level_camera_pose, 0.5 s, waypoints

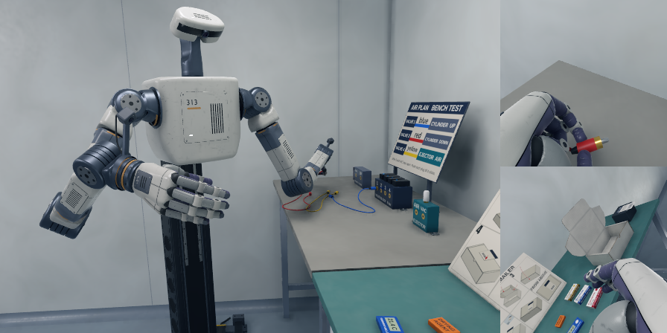R -72 148 613, 90 31 32, 33 3 -94, 96, tips 15 -12 123, 21 106 124, 4 106 125, -13 107 122, -28 104 102. L 343 371 1753, 45 75 49, 72 1 -69, 1, tips 17 -34 106, 19 -56 108, 7 -45 63, -10 -43 56, -22 -42 51. Base. Camera 442, -1 18 98, 100 4 0
R482537403590531532533503406096t500500500i500500500m500500500r500500500l500500500 L586593688545575549572501431001t500500500i500500500m500500500r500500500l500500500 B500500500

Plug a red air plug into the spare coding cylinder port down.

L605595696551580532543508410000t503484491i503516490l501500500
